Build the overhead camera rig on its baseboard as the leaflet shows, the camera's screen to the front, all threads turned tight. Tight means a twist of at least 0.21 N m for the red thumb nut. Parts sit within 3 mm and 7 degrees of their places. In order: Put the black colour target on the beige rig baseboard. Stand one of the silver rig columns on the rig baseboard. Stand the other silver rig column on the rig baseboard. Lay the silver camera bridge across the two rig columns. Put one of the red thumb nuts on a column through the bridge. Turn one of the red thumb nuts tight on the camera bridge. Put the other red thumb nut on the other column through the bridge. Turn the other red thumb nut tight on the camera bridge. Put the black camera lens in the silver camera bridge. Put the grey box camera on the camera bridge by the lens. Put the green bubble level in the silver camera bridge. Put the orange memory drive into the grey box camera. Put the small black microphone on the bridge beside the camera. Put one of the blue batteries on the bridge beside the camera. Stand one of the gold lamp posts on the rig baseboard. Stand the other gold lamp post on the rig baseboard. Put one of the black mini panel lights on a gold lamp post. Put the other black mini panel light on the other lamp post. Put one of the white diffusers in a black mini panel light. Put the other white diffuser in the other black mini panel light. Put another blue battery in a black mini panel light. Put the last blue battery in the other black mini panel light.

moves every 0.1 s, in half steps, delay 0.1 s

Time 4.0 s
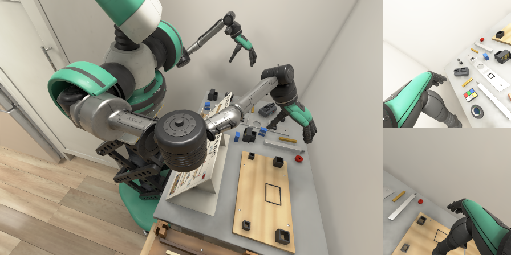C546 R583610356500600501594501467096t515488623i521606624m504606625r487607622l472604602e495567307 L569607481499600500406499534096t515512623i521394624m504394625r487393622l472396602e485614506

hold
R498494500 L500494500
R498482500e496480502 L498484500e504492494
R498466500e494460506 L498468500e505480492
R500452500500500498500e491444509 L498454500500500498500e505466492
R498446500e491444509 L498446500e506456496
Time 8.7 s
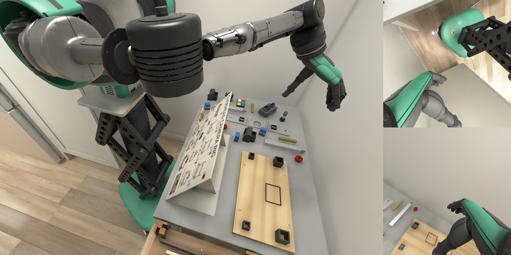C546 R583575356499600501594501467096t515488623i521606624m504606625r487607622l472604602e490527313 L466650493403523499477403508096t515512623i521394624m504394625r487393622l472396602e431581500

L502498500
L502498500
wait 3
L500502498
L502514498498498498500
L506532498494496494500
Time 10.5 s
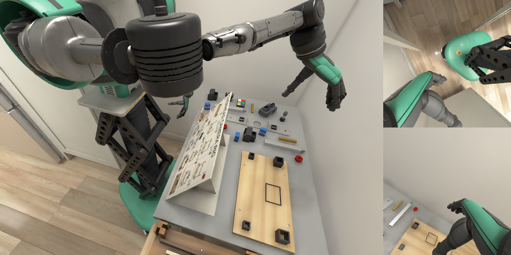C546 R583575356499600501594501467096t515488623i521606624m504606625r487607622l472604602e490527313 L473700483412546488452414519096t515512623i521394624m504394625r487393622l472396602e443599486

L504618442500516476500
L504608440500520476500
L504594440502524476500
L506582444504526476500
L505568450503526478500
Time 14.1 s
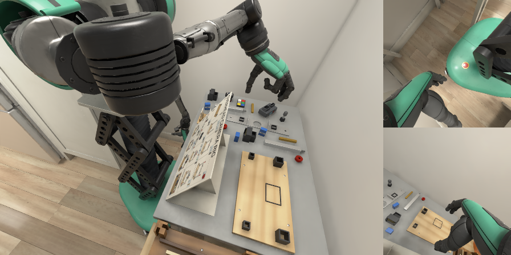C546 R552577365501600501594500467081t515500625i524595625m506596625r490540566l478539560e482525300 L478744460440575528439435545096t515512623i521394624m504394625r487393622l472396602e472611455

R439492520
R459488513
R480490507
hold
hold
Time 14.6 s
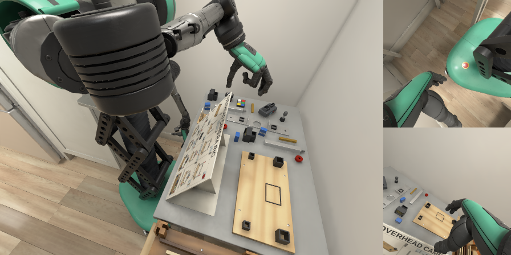C546 R540575369500600501594500467082t515498625i524595625m506595625r490540566l478539560e480523298 L478744460440575528439435545096t515512623i521394624m504394625r487393622l472396602e472611455

R500500500
hold
B496504500
B488511500
B480518500
B476520500
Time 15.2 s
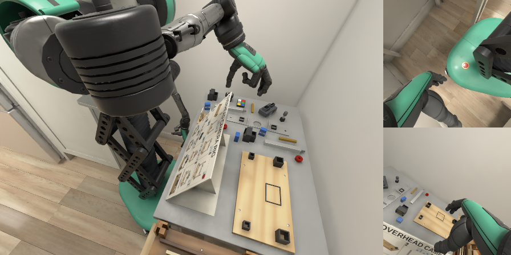C546 R539576369499600501594501467082t515498625i524595625m506595625r490540566l478539560e479523301 L477743461440575528439435544096t515512623i521394624m504394625r487393622l472396602e471611457

B478519500
B485514499
B494506501
B499501506
B500499514
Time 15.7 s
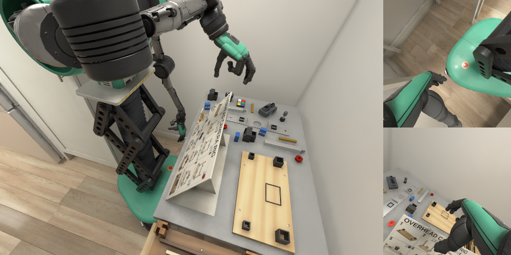C546 R532575383500600500594500467082t515498625i524595625m506595625r490540566l478539560e473523311 L471744473441576527438436545096t515512623i521394624m504394625r487393622l472396602e465611468

B500500523
B500500533
B500501541
B500500549
B500500556
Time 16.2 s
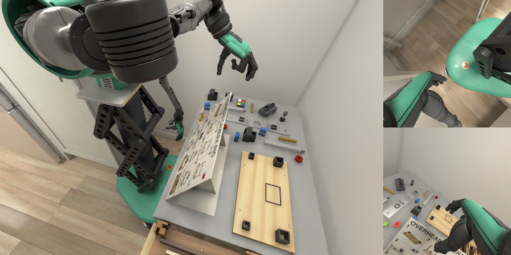C546 R535575393500600500597500478082t515498625i524595625m506595625r490540566l478539560e485523317 L464744476438575521434435538096t515512623i521394624m504394625r487393622l472396602e458611471

B500499563
B500500569
B500500574
B500500579
B500500583
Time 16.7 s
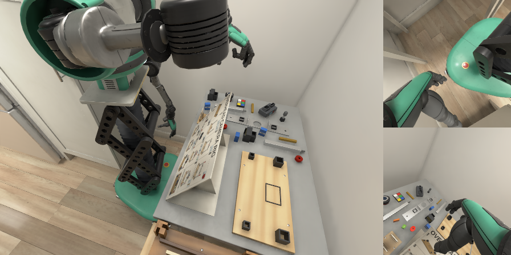C546 R537575413499600501600501499082t515498625i524595625m506595625r490540566l478539560e502523328 L450743481435575507428435523096t515512623i521394624m504394625r487393622l472396602e446611474

B500500585
B500500587
B500500588
B500500588
B500500587
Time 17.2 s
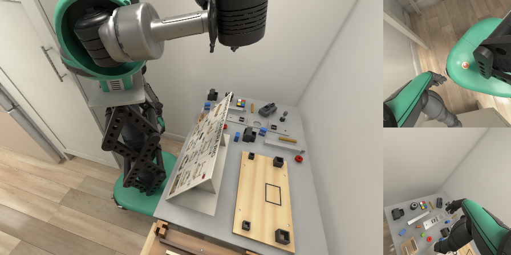C546 R530575447499600500595501532082t515498625i524595625m506595625r490540566l478539560e527523358 L426744482436575485424435498096t515512623i521394624m504394625r487393622l472396602e422611475

B500500585
B500500581
B500500577
B500500573
B500500568
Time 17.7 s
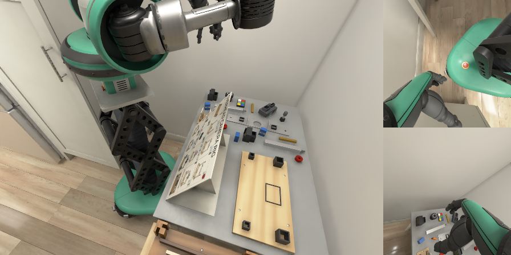C546 R516575472499600500583501556082t515498625i524595625m506595625r490540566l478539560e536523382 L407744478442575469427435478096t515512623i521394624m504394625r487393622l472396602e407611470

B500500561
B500500554
B500500546
B500500538
B500500530
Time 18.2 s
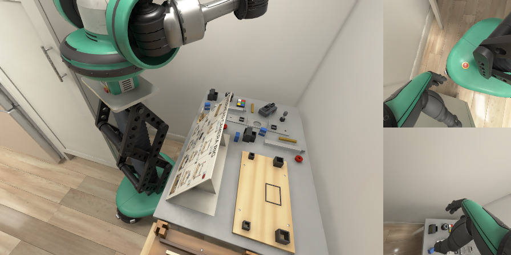C546 R502575488499600500570501572082t515498625i524595625m506595625r490540566l478539560e540523404 L393744471450575458434435463096t515512623i521394624m504394625r487393622l472396602e395611463

B500500521
B500500512
hold
hold
hold
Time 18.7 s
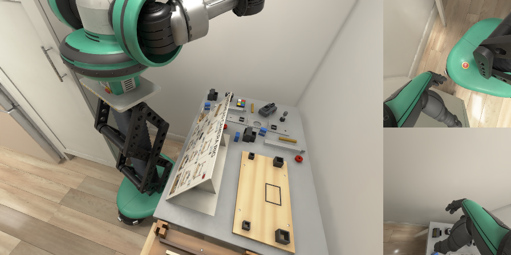C546 R496575492499600500565501576082t515498625i524595625m506595625r490540566l478539560e540523411 L389744468453575454436435459096t515512623i521394624m504394625r487393622l472396602e392611460

E495500
E479500
E453500
E421499
E390499
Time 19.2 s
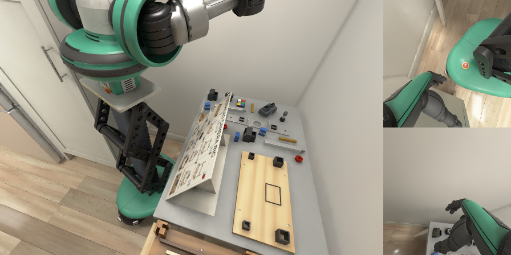C546 R496575492499600500565501576082t515498625i524595625m506595625r490540566l478539560e540523411 L389744468453575454436435459096t515512623i521394624m504394625r487393622l472396602e392611460

E364499
E345499
E333498
E330498
E335498
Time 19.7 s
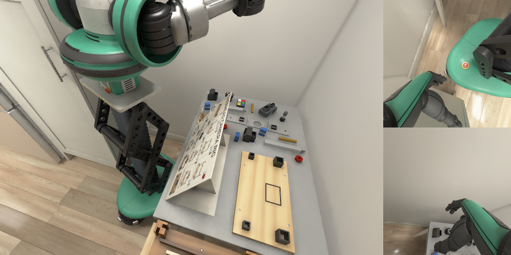C546 R496575492499600500565501576082t515498625i524595625m506595625r490540566l478539560e540523411 L389744468453575454436435459096t515512623i521394624m504394625r487393622l472396602e392611460

E349499
E369499
E397499
E430499
hold
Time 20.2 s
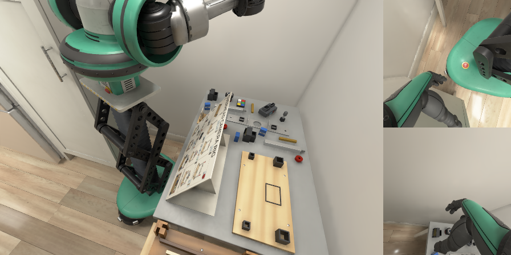C546 R496575492499600500565501576082t515498625i524595625m506595625r490540566l478539560e540523411 L389744468453575454436435459096t515512623i521394624m504394625r487393622l472396602e392611460

hold
hold
hold
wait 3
R494502500499502507500
R488506498496506517500
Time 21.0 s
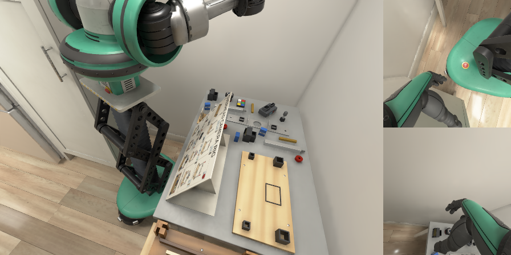C546 R496575492499600500565501576082t515498625i524595625m506595625r490540566l478539560e540523411 L389744468453575454436435459096t515512623i521394624m504394625r487393622l472396602e392611460

R482508498495510526500
R478512498493514531500
R474514500491514536500
R471514498491514536500
R473514498491514538500
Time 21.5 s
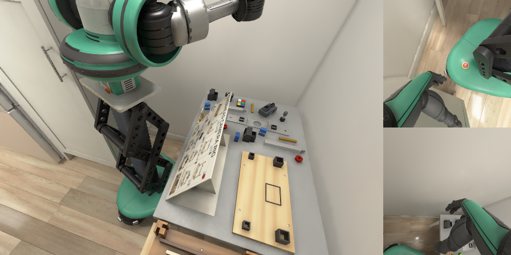C546 R491578491477597495569520570082t515498625i524595625m506595625r490540566l478539560e541527411 L389744468453575454436435459096t515512623i521394624m504394625r487393622l472396602e392611460

R473514498491516538500
R474514500491516538500
R474512500491516536500
R477510501491516536500
R478506504493518535500
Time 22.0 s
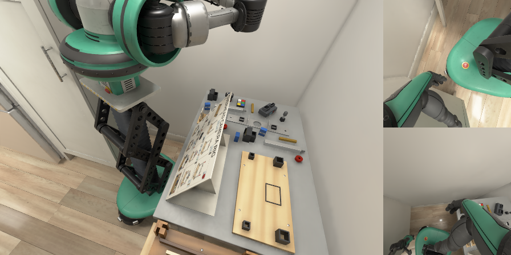C546 R482581491443582493566550556082t515498625i524595625m506595625r490540566l478539560e542536410 L389744468453575454436435459096t515512623i521394624m504394625r487393622l472396602e392611460

R481502506493518535500
R483498507491518536500
R487494510491520536500
R487492511493520535500
R487490511492520533500
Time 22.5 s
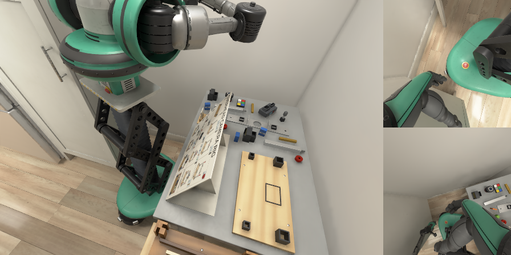C546 R477580493422563499556571542082t515498625i524595625m506595625r490540566l478539560e543542409 L389744468453575454436435459096t515512623i521394624m504394625r487393622l472396602e392611460

R488488513492522533500
R488488513490522534500
R488488513490522534500
R491488514492522533500
R495488515492522533500
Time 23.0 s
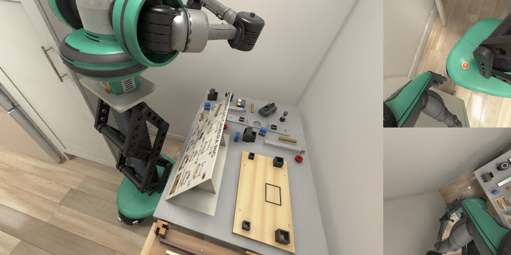C546 R473576497408537511539588526082t515498625i524595625m506595625r490540566l478539560e543548408 L389744468453575454436435459096t515512623i521394624m504394625r487393622l472396602e392611460

R498486518492522533500
R503486518490522534500
R508488520489522532500
R513488521489524532500
R516486524491524532500
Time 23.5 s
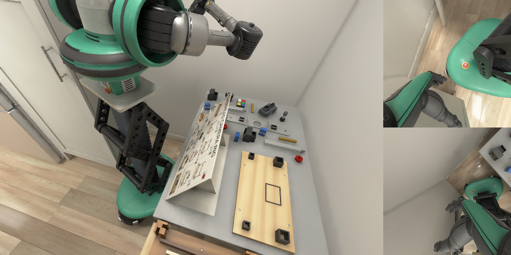C546 R473572502404511527515598512082t515498625i524595625m506595625r490540566l478539560e543555406 L389744468453575454436435459096t515512623i521394624m504394625r487393622l472396602e392611460

R520486522489524532500
R520486524488524530500
R520486524488524530500
R520486524488524530500
R523486525489524532500
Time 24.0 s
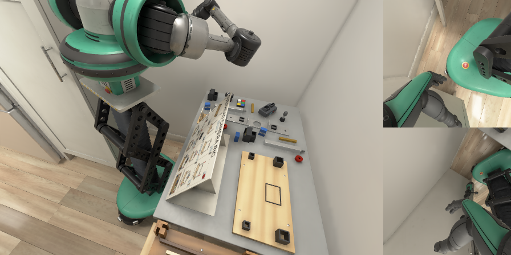C546 R478567510414488549486599501082t515498625i524595625m506595625r490540566l478539560e542560403 L389744468453575454436435459096t515512623i521394624m504394625r487393622l472396602e392611460

R525488525489524532500
R527490524488524530500
R530492522488526530500
R534496521488526530500e502508488
R539498521488524530500
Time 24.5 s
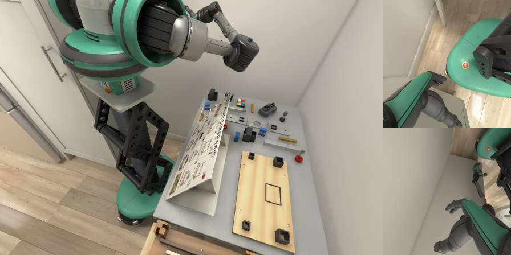C546 R485564516430474567462592497082t515498625i524595625m506595625r490540566l478539560e541564402 L389744468453575454436435459096t515512623i521394624m504394625r487393622l472396602e392611460

R542500520488524530500
R544504519488526529500
R548506518488526529500
R550506517487524531500
R550508517487524531500
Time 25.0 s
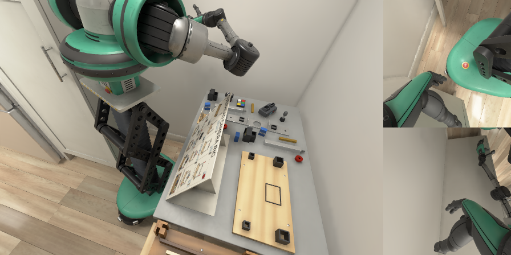C546 R497564522455467583439579498082t515498625i524595625m506595625r490540566l478539560e541566399 L389744468453575454436435459096t515512623i521394624m504394625r487393622l472396602e391611460

R550508519486524529500
R550508519488526529500
R552508516488526529500
R548510513488524529500
R531506507492516518500
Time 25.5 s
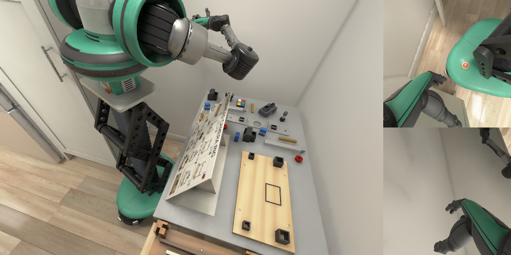C546 R513566528486470594419558506082t515498625i524595625m506595625r490540566l478539560e541568397 L389744468453575454436435459096t515512623i521394624m504394625r487393622l472396602e391611460

R512502502
R500500500
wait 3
R498498501
hold
hold
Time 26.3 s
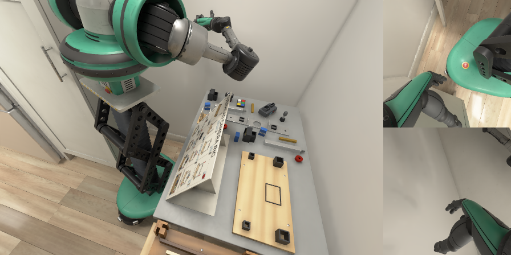C546 R515567528492472596416554509082t515498625i524595625m506595625r490540566l478539560e541569396 L389744468453575454436435459096t515512623i521394624m504394625r487393622l472396602e391611460

hold
R520508503494510513500
R541516505491518525500
R553524505487524531500
R555524502486524529500
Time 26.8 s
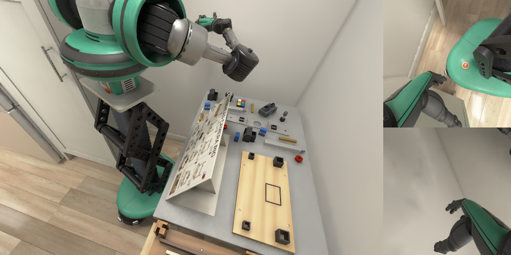C546 R521569529503476597411544514082t515498625i524595625m506595625r490540566l478539560e541569396 L389744468453575454436435459096t515512623i521394624m504394625r487393622l472396602e391611460

R556528499486526529500
R556532495486526529500
R555536493487524531500
R555534493488524529500
R556536495488524529500
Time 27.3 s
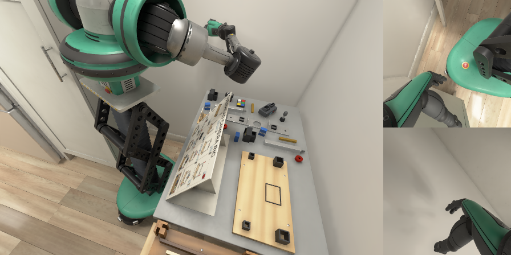C546 R536578529528493596407522529082t515498625i524595625m506595625r490540566l478539560e542569393 L389744468453575454436435459096t515512623i521394624m504394625r487393622l472396602e391611460

R556534495486526529500
R555536493487526531500
R554536489486524529500
R551540486486524529500
R550538484488526530500
